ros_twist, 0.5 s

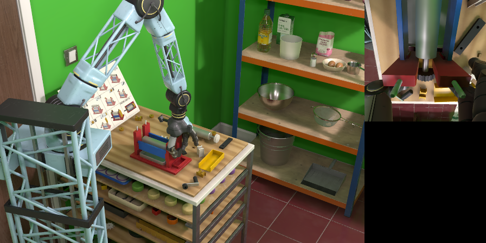R 450 -311 100, 3 1 -100, 95 -32 3, 36, tips 0 -31 176, 30 95 176, 0 29 178, -30 96 176. Base. Camera -1330 -820 1347, 83 23 -51, 27 -96 0

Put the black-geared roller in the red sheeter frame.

twist: {linear: {x: 0.000, y: 0.000, z: 0.000}, angular: {x: 0.00, y: 0.00, z: 0.00}}
gripper: {position: 0.048}
thumb: {thumb_x: 0.000, thumb_y: -0.019, thumb_z: 0.001}
index: {index_x: 0.000, index_y: 0.015, index_z: -0.008}
middle: {middle_x: 0.000, middle_y: 0.021, middle_z: 0.001}
ring: {ring_x: 0.000, ring_y: 0.014, ring_z: -0.008}
cmd_vel: {linear: {x: 0.000, y: 0.000}, angular: {z: 0.000}}
